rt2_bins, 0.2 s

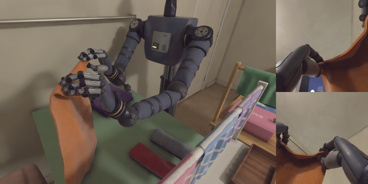R 657 24 1260, 97 -12 21, -18 23 96, 0, tips 17 43 122, 23 56 126, 5 54 126, -12 47 121, -27 49 109. L 777 141 1261, 84 -46 27, 18 -23 -96, 0, tips 16 -42 122, 16 -58 126, 4 -55 127, -13 -48 121, -27 -51 110. Base. Camera 909 485 1441, -66 -54 -53, -65 76 3

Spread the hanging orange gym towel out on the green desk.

0 140 117 136 137 132 132 255 128 128 128 128 128 128 128 128 128 128 128 128 128 128 128 134 123 137 137 131 128 255 128 128 128 128 128 128 128 128 128 128 128 128 128 128 128 128 128 128
